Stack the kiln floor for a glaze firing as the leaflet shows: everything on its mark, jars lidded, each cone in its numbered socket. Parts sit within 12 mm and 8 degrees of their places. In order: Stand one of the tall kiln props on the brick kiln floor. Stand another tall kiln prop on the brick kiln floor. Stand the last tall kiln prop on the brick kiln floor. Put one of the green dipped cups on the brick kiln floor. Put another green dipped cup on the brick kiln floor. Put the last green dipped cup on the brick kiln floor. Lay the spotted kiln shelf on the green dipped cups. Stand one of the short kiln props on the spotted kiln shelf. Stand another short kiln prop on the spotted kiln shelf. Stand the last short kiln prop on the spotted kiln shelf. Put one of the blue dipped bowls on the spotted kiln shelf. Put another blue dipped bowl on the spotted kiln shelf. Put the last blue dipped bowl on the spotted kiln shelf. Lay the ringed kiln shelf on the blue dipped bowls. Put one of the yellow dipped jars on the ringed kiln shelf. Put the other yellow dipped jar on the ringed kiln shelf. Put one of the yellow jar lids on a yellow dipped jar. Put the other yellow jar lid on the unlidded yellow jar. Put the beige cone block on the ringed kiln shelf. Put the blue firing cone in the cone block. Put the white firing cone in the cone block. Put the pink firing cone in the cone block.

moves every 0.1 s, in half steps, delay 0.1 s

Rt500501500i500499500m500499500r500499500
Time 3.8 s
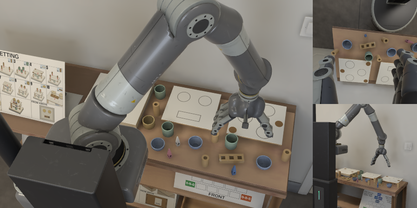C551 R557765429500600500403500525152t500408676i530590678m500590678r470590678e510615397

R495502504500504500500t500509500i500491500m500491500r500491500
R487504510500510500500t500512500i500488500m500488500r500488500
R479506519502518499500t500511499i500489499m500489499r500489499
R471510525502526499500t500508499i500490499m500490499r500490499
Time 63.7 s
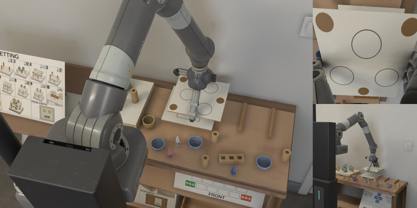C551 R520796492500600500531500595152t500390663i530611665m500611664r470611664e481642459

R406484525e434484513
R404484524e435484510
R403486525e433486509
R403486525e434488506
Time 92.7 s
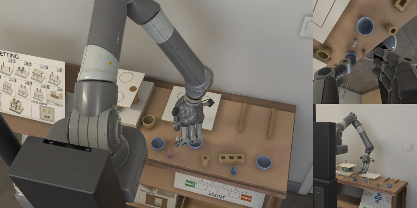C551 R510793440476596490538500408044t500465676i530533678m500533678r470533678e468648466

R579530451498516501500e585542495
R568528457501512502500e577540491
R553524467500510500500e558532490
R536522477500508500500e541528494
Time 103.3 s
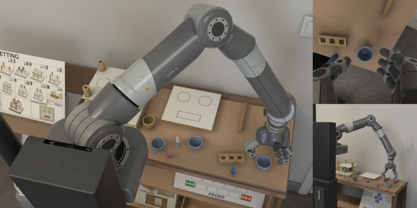C551 R582802425499600500600501501071t500451676i530546678m500546678r470546678e523654432

hold
R500522500
R500542500
R500552500
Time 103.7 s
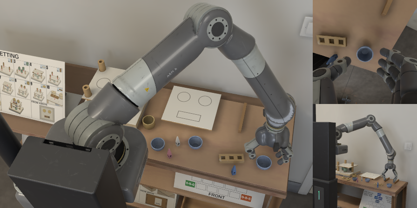C551 R582806424500600500600500501071t500451676i530546678m500546678r470546678e525658432

R500548500
R497538500
R497526500
R501512502
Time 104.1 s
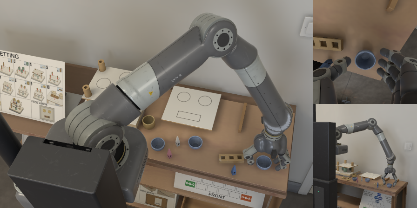C551 R582815424500600500600500501071t500451676i530546678m500546678r470546678e528664432

R500504500
hold
Rt500504500i500496500m500496500r500496500
Rt500512500i500488500m500488500r500488500
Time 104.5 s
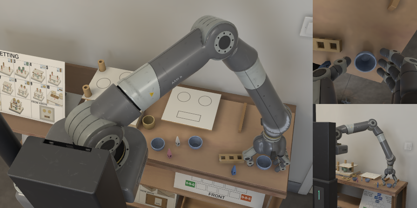C551 R582816424500600500600500501071t500451676i530546678m500546678r470546678e528665432

Ri500488500r500488500
Rt500501500i500499500m500499500r500499500
Rt500505499i500498499m500498499r500498499
Rt500501500i500499500m500499500r500499500
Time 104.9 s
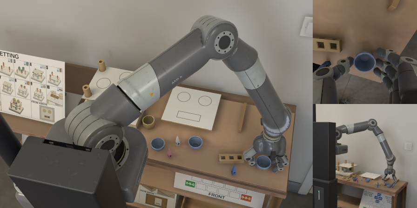C551 R582816425500600500600500501056t500459676i530538678m500538678r470538678e528665432

Rt500507499i500495499m500495499r500495499
Rt500510498i500494499m500494499r500494499
R500498500t500511498i500494499m500493499r500494499
R500482500
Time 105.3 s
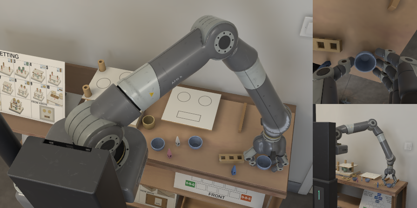C551 R582816425500600500600500501050t500464675i530532677m500537678r470532677e528664432

R497464502t500509499i500496500m500490499r500496500
R487448510i500496500m500488498r500496500
R475438520m500487498
R454436536m500489498
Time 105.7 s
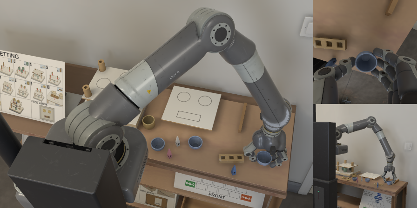C551 R579806427500600500600500501049t500466675i530528677m500538678r470528677e523655433

R436442548t500505499i500501500m500490499r500501500
R425454556t500503500m500491499
R420466560t500502500i500502501m500492499r500503501
R420474563t500501500i500502501
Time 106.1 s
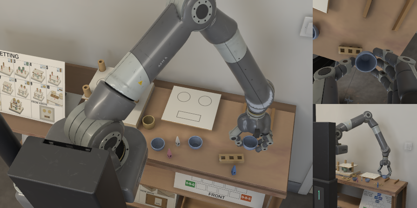C551 R564795438501600500600499501050t500465676i530529677m500538679r470528677e510642440

R418476564i500502501m500493499r500502501e431470538
R417476562t500501499i500502500m500494499r500502500e428474538
R417476562
R420478563
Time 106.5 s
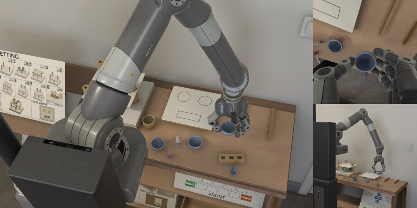C551 R545790452501600500600499501051t500463676i530531678m500537679r470531678e494635447

R418478561t500504500m500493499
R417478562t500507499i500498500m500492499r500498500
R417478562t500510498i500496499m500491498r500496499
R418476564t500510498
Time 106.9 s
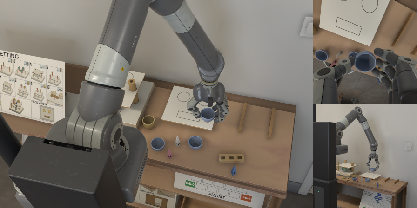C551 R527785466501600500600499501050t500464676i530530678m500537679r470530677e477631452

R418478561t500508499i500498500r500498500
R418478564t500504499i500501500m500492498r500501500
R418478564t500502500i500502501m500493499r500502501
R420476563
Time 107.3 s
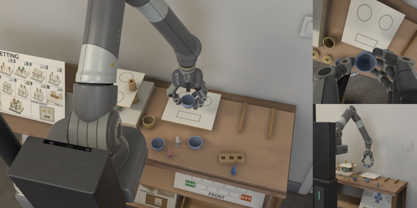C551 R508780480500600500600500501050t500464676i530529677m500538679r470529677e460628454

R418476561t500501500i500502501r500502501
R418478561i500502500m500494499
R417478562r500502500
R418478564m500495499
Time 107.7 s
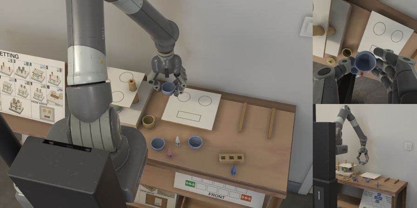C551 R490774493500600500600500501051t500463676i530531678m500537679r470530678e444627454

R420478563t500502499
R418478561e436510496
R418478561t500504499i500499500m500493499r500499500e439512497
R415480564t500507499i500498500r500498500e446514499
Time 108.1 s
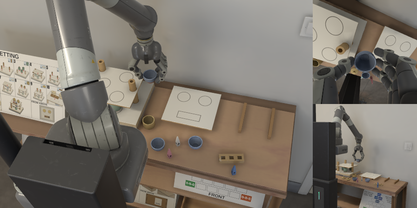C551 R471769507500600500600500501051t500463676i530531678m500537679r470531678e430629453

R418484564t500509498i500497499m500492498r500497499e453518501
R420496563e457528506
R423512557t500506499i500499500m500493499r500499500e461536512
R440532547t500504499i500501500r500501500e472542519
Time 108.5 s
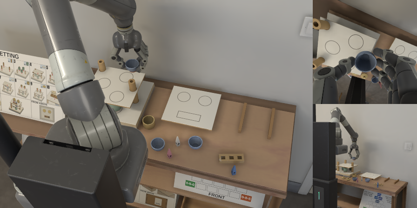C551 R453769520501600499600499501050t500464676i530529677m500537678r470529677e419635454

R462548529501500502500t500503500m500493499
R483548514t500502500i500502501
R496536505m500494499
R500520500r500501501
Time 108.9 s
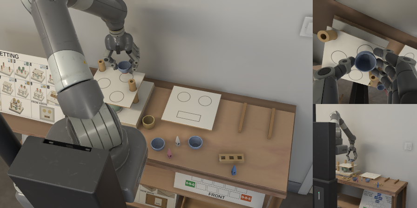C551 R448778525500600499600500501050t500463676i530531678m500537679r470530677e417643458

hold
hold
Rt500502500
R502502499
R502512499i500501500m500495499r500501500
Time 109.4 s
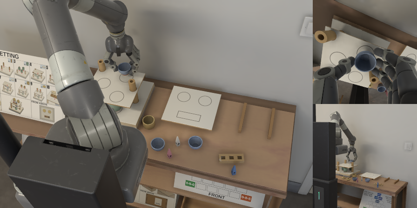C551 R448779525500600500600500501051t500463676i530531678m500537679r470531678e418643458

R502522496t500502499
R502524496
R502522499
R500516500t500504499i500499499m500494499r500499499
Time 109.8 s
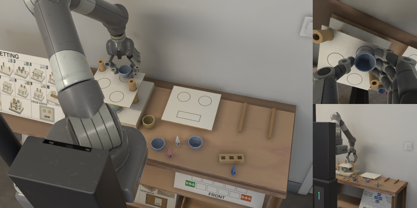C551 R448784524500600500600500501051t500463676i530532678m500537679r470532678e418646460

R500512500m500495499
Rt500501500i500499500m500498500r500499500
Rt500499500i500502501m500501500r500502501
Rt500497500i500504501m500503500r500504501
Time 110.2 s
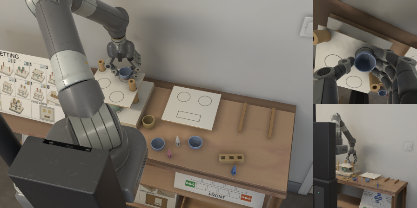C551 R448786524500600500600500501051t500462676i530531678m500537679r470531678e418647461

Rt500496500i500505500m500504500r500505500
Rt500495500i500505500m500505500r500505500
R500500500t500492500i500511500m500507500r500511500
Rt500494500m500505500
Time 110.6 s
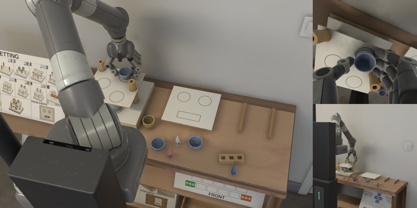C551 R448786524500600500600500501059t500458676i530536678m500541679r470536678e418647461

hold
hold
R500496500t500497500i500503500m500502500r500503500
R500480500
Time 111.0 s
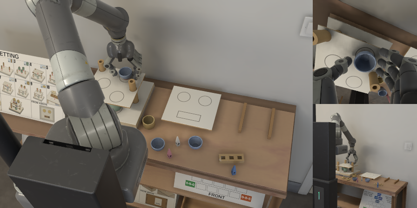C551 R448786524500600500600500501068t500454676i530544678m500545678r470544678e418647461

R500462497
R506448485497498500500
R515444468494494499500
R527464441490488500500
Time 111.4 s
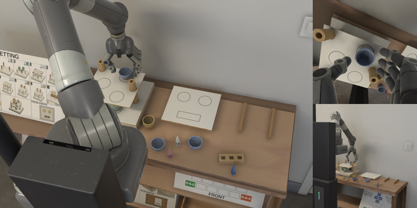C551 R449777522500600499600500502071t500452676i530546678m500546678r470546678e418639456

R536492419486482498500
R538514409483480498500
R538528409483482498500
R540534411483482498500
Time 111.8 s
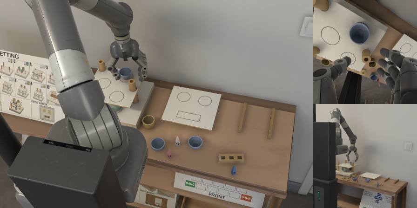C551 R457776504502599489599500515071t500452676i530546678m500546678r470546678e422634454

R540536411485482497500
R538538412485482497500e501514512
R535538412485482497500e500518513
R536538413485482494500e503518513
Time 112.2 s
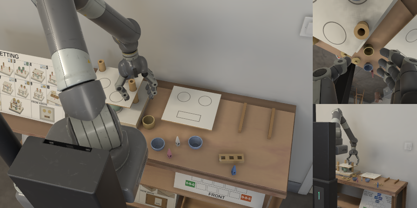C551 R466784484506598479596500529071t500452676i530546678m500546678r470546678e424636456

R538540412485482494500e502522516
R538540412485482494500
R535540415488482494500
R531540425488484494500
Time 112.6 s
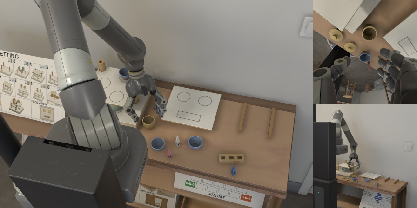C551 R474793465514594470591500542071t500452676i530546678m500546678r470546678e425641460

R526538436491488495500
R519536452494492495500
R512530470495494496500
R506518485
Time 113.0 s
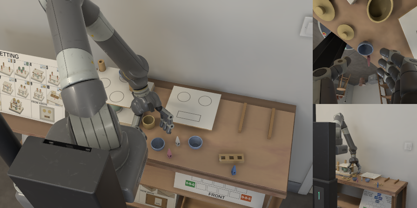C551 R480801452520592465587500550071t500452676i530546678m500546678r470546678e426649465

hold
hold
hold
R500520500
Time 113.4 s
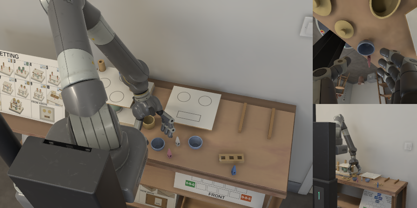C551 R480803451521591465586500551071t500452676i530546678m500546678r470546678e426650465

R502542499
R503550500
R503548500
R500538500
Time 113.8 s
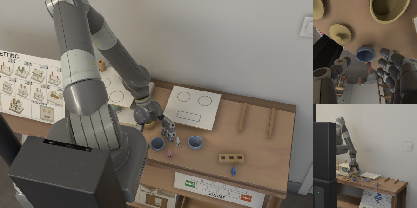C551 R481813451521591464586500551071t500452676i530546678m500546678r470546678e428659469

R499526498
R498514501
hold
hold
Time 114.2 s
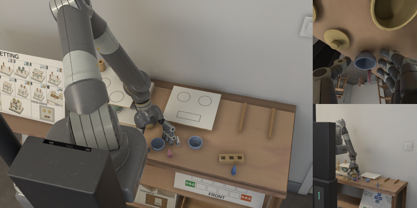C551 R480817451521591465586500551071t500452676i530546678m500546678r470546678e429662470

Rt500504500i500496500m500496500r500496500
Rt500512500i500488500m500488500r500488500
Rt500512500i500488500m500488500r500488500
Rt500502500i500499500m500499500r500499500
Rt500506499i500497499m500497499r500497499
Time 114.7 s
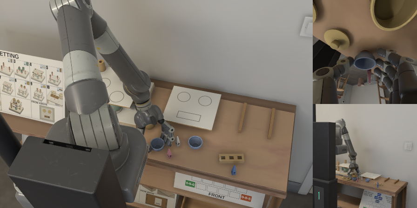C551 R480816451521591465586500551053t500460676i530536678m500537679r470536678e429662470

Rt500509498i500496499m500495499r500496499
R502496499t500514497i500492499m500492499r500492499
R502480499t500511497r500494499
R500460500t500510498i500495499m500489498r500495499
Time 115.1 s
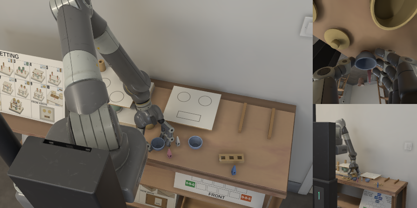C551 R481815451521591465586500551050t500466675i530532677m500539679r470532677e429660470

R498440501i500496499m500486497r500496499
R498422501
R493408508t500507499i500499500m500488498r500499500
R485404519t500506499m500490498
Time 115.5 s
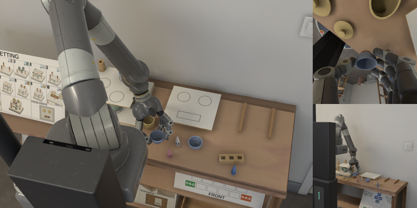C551 R480798451520592465586500551050t500466675i530528677m500539679r470529677e425645462

R468414540499502498500t500505500i500501501r500501501
R450430559497504500500t500504500i500502501
R440446572497504500500t500503500m500491499r500501501
R436458580497504500500t500502499i500502500m500492499r500502500
